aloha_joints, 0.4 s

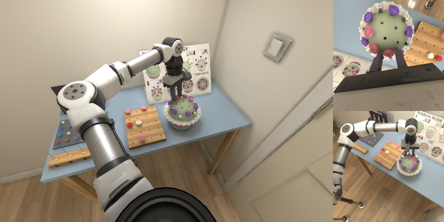R joints -43 99 85 90 72 93 84, 766 -56 937, -11 -12 -99, -73 68 0, 33. Torso joints 585. Base. Camera 250 -1 1377, 69 -1 -72, -1 -100 0
[-0.746, 1.725, 1.489, 1.576, 1.254, 1.630, 1.468, 0.30, 0.585, 0.000, 0.000, 0.000]

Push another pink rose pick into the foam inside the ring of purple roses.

[-0.772, 1.763, 1.500, 1.563, 1.297, 1.643, 1.476, 0.33, 0.585, 0.000, 0.000, 0.000]
